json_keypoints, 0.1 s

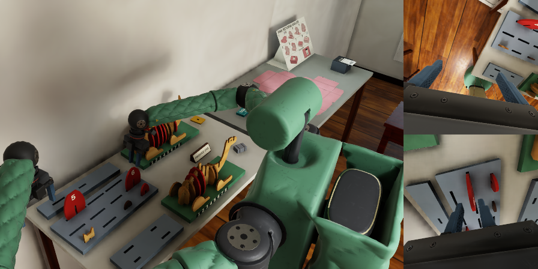R 769 -236 154, 3 20 -98, -99 13 0, 30. L 718 308 383, 0 0 -100, 0 -100 0, 110. Base. Camera -80 812 1296, 36 -72 -59, -88 -47 4
{"right": {"points": [765.7, -260.5, 271.5, 793.6, -239.3, 154.0, 743.9, -232.8, 154.1]}, "left": {"points": [718.5, 307.5, 502.8, 718.2, 242.6, 382.8, 718.2, 372.6, 382.9]}, "base": [0.0, 0.0, 0.000]}

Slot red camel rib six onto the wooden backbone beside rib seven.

{"right": {"points": [765.7, -259.5, 266.5, 793.3, -237.8, 149.0, 743.6, -231.4, 149.2]}, "left": {"points": [718.9, 307.6, 502.5, 718.6, 242.7, 382.5, 718.6, 372.7, 382.6]}, "base": [-0.1, 0.0, 0.000]}
